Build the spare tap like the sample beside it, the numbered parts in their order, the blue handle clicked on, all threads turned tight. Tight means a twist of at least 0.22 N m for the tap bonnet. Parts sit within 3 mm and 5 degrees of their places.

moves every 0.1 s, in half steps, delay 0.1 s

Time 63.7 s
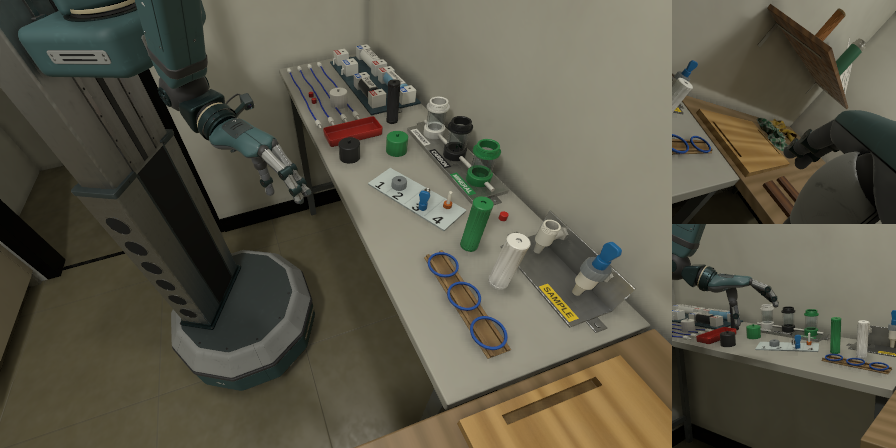C547 R473596359537588469561452437096t515488623i521606624m504606625e455480370

hold
B500500497
B500500488
B500500476
B500500463
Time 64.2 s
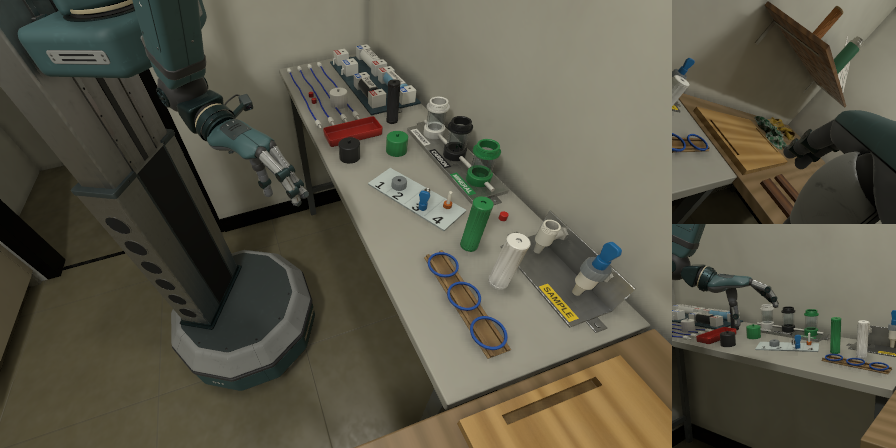C547 R472596358536588468560452436096t515488623i521606624m504606625e455480369

R500500498 B500500453
B500500443
R498500498 B500500435
B500500428
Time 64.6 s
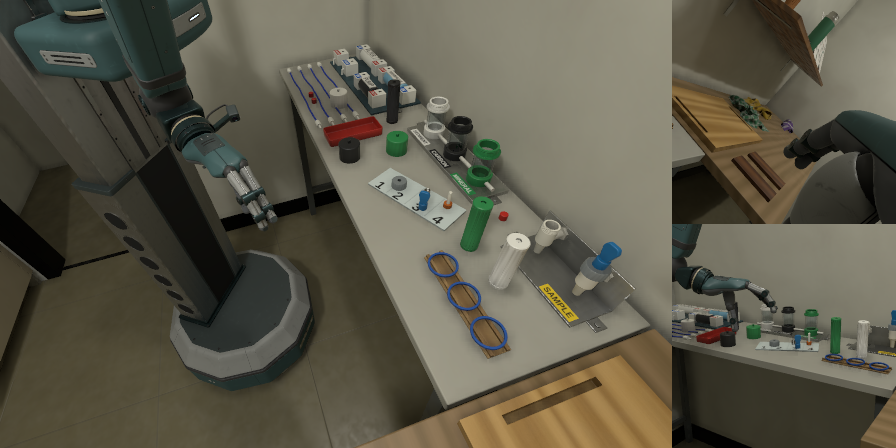C547 R461596346531588463550452428096t515488623i521606624m504606625e447480361

B500500423
R500500500500500500500 B500500419
B500500417
B500500419
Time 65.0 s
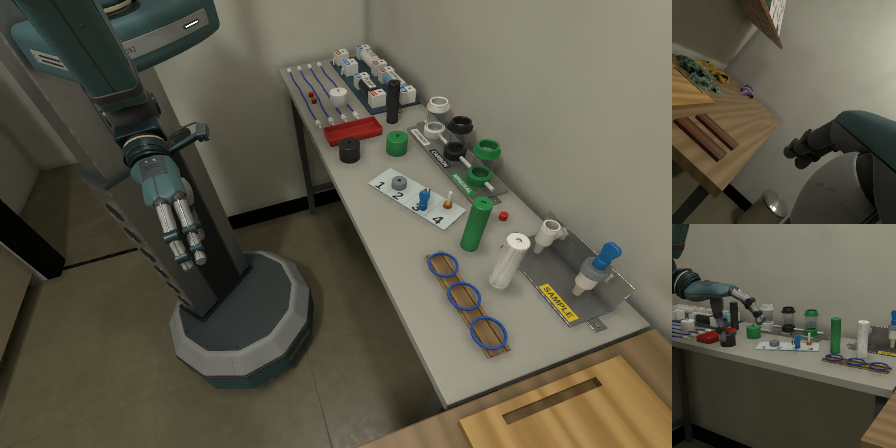C547 R443596332523588458535452420096t515488623i521606624m504606625e431480349

B500500421
B500500425
B500500431
B500500439
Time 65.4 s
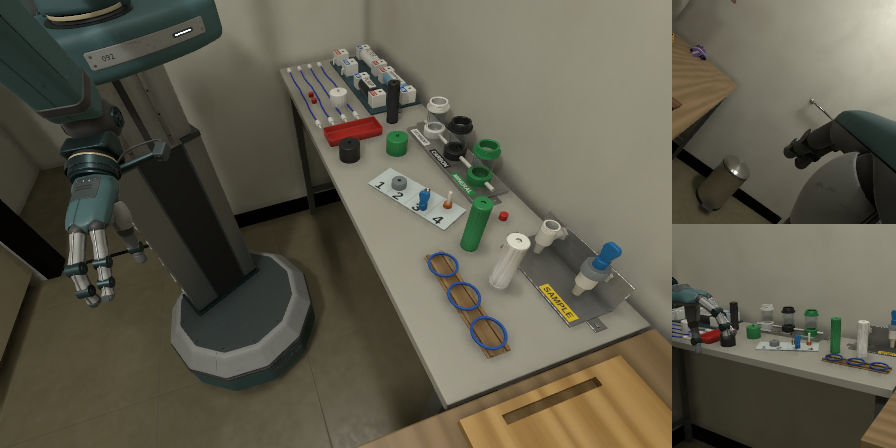C547 R418596320512588454514452413096t515488623i521606624m504606625e412480340

B500500448
B500500458
B500500470
B500500482
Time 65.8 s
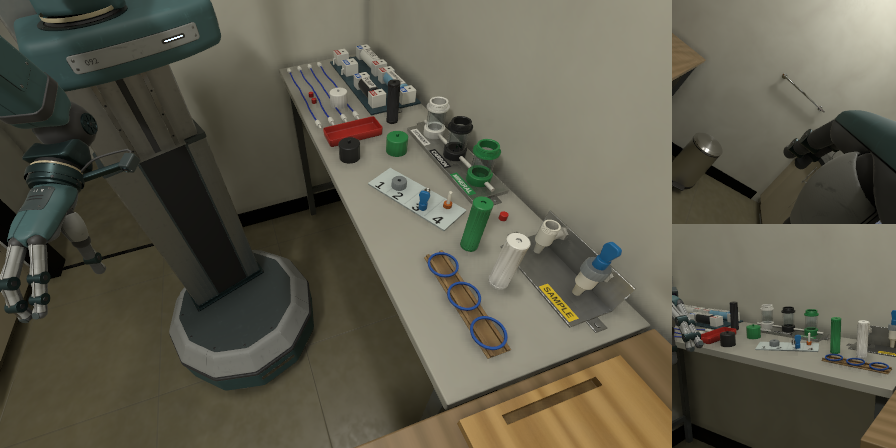C547 R402596316505588452501452412096t515488623i521606624m504606625e398480337

R501500501 B502500495
R503500500 B511500512
R503500500 B525501532
B540502550
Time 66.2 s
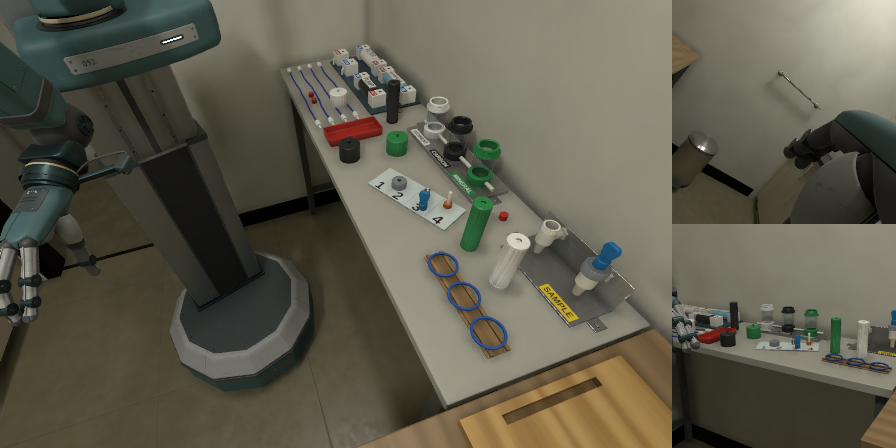C547 R404596315506588452501452412096t515488623i521606624m504606625e397480335

R507502496 B549503560
R504500499500500500500 B552503563
R501500502 B548503559
B539502547
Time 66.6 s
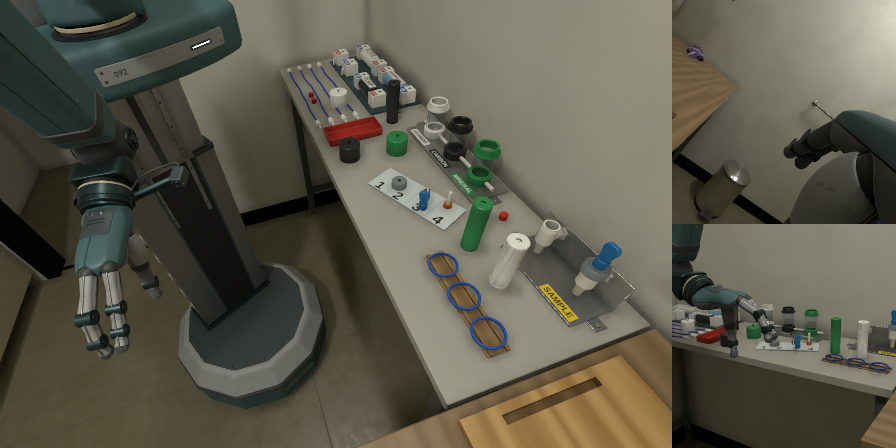C547 R432596305513588454515452413096t515488623i521606624m504606625e423480324

B526501530
R496498500
hold
hold
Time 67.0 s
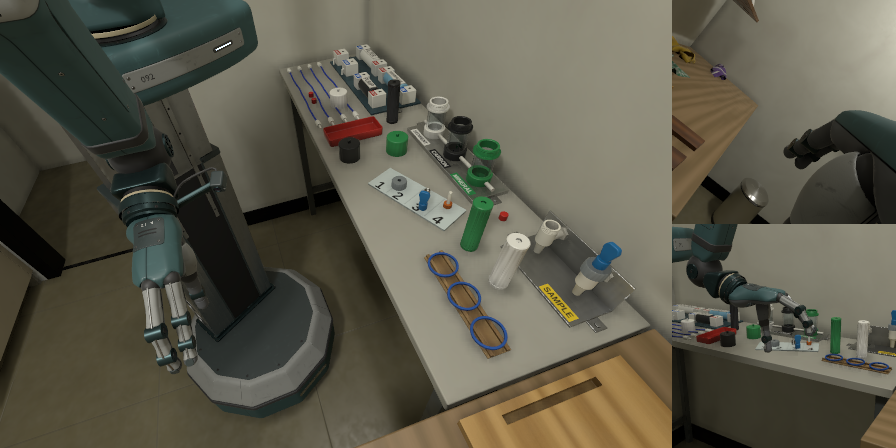C547 R450596301517588455523452415096t515488623i521606624m504606625e440480319

hold
hold
hold
hold
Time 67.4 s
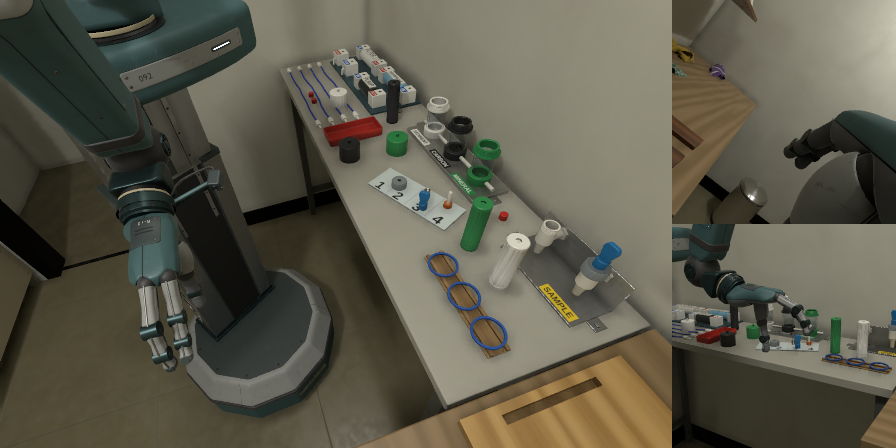C547 R450596301517588455523452415096t515488623i521606624m504606625e440480319

hold
hold
hold
Rm500497500
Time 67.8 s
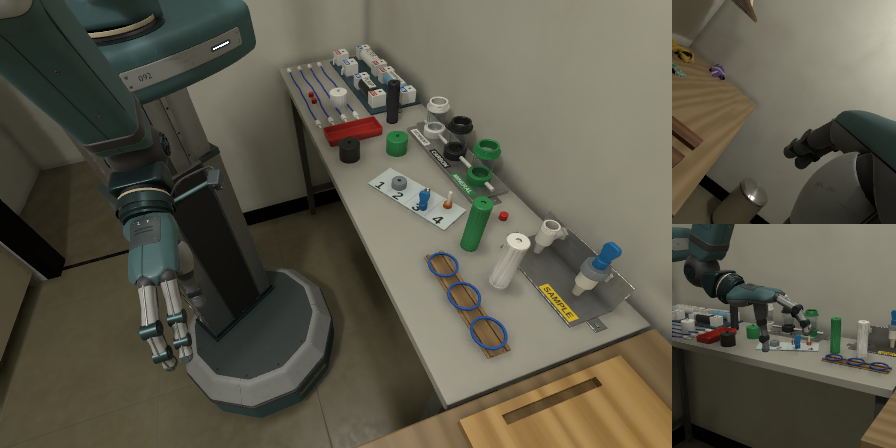C547 R450596301517588455523452415096t515488623i521606624m504606625e440480319

Ri498500500m500480498
Ri496500500m500453483
Ri495500500m502445459
Rm502462455
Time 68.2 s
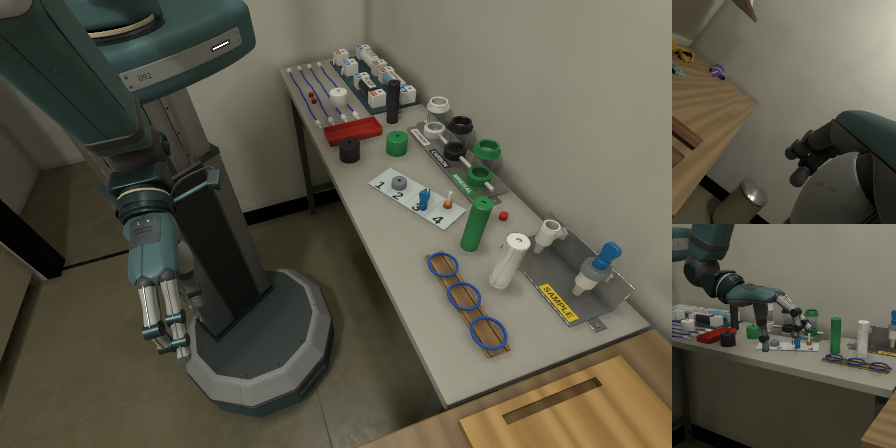C547 R450596301517588455523452415090t515488623i519605624m504581621e440480319

Ri498500500m502486469
hold
Rm500500496
Rt500502501i500498501
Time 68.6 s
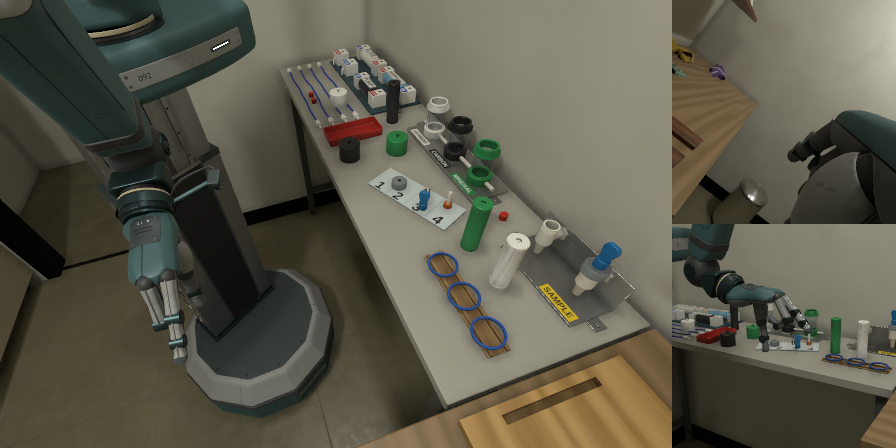C547 R450596301517588455523452415072t515488623i516605624m506544576e440480319

R515504505502498496500t500512501i500489501
R535510511505494492500i500489501
R559518520509490488500t500512501i500487500
R578522527511486484500t500507499i500487500
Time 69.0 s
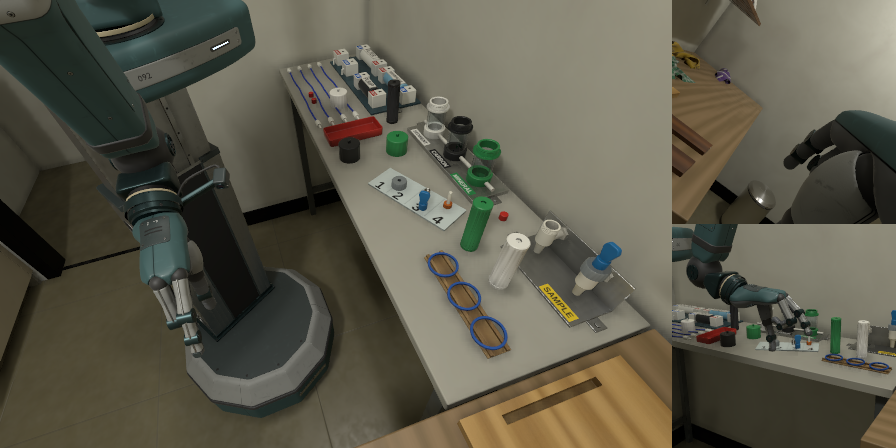C547 R455597303522588457523453415055t515499626i516594625m506544575e442481320

R589526534513484480500t500506499i500487500
R595528542515484479500t500509499i500487500
R594528550518484479500t500511500i500488500
R595528554519484481500t500511500i500490500
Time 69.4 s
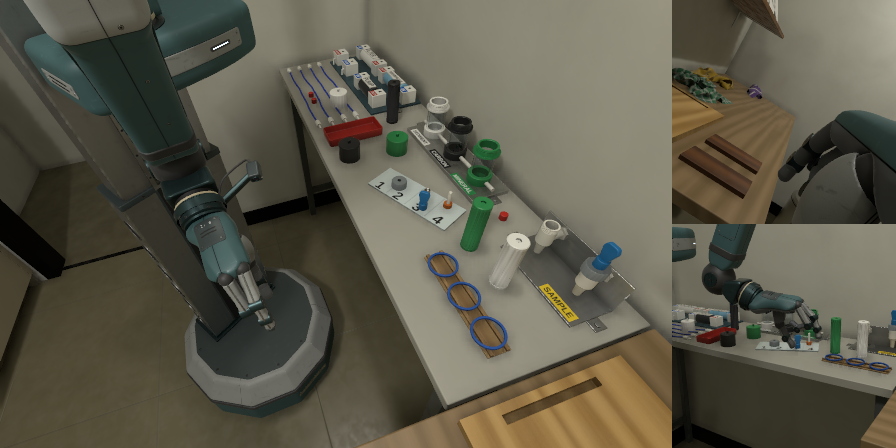C547 R471602309536588468526457413040t515507625i516579625m506544575e456485324

R591528559520484483500t500511500i500496500
R587528564520484483500t500509500i500497500
R584528570521484485500t500504499i500493499m500500499
R580528575522484486500t500499500i499499500
